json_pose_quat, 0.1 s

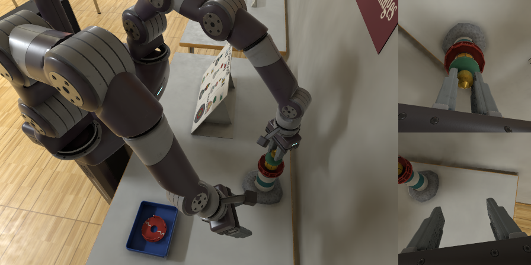R 496 -173 284, 47 29 -83, 52 -85 0, 68. L 538 88 238, 0 1 -100, -74 67 1, 24. Base. Camera 501 -413 917, -26 56 -78, 92 39 -3
{"right": {"position": [0.496, -0.173, 0.284], "rotation": [0.078, -0.921, -0.261, -0.277], "gripper": 0.068}, "left": {"position": [0.538, 0.088, 0.238], "rotation": [0.001, -0.404, 0.915, 0.003], "gripper": 0.024}, "base": [0.000, 0.000, 0.000]}

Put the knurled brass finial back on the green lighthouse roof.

{"left": {"position": [0.538, 0.089, 0.238], "rotation": [-0.003, -0.193, 0.981, 0.004], "gripper": 0.015}}
